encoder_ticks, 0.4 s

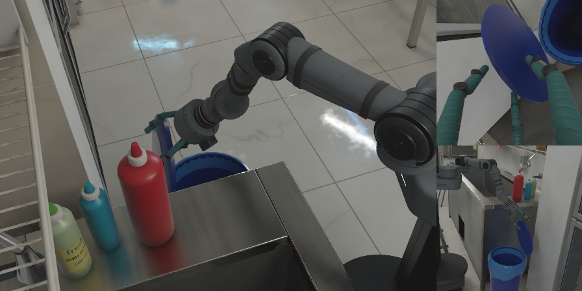R joints -45 89 79 76 124 26 76, 662 -251 816, 65 -23 -73, -75 -35 -56, 94. Torso joints 828. Base. Camera 502 726 1845, 0 -69 -73, -100 5 -5
1537,3066,2944,2914,3463,2348,2909,94,828,0,0,2048

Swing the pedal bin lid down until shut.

1514,3107,2944,2931,3472,2369,2893,88,828,0,0,2048
